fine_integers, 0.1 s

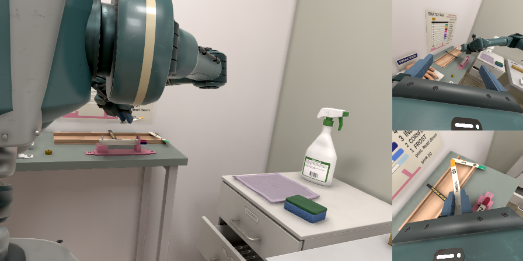R 580 -279 99, 59 -45 -67, -61 -79 0, 15. L 416 115 273, 53 -83 -18, -84 -54 4, 110. Camera -452 -138 318, 91 -34 -22, -32 -94 13
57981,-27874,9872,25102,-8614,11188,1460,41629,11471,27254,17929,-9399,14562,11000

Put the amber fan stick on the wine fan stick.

56671,-26777,9841,23935,-10401,10537,874,41625,11477,27237,17925,-9397,14562,11000
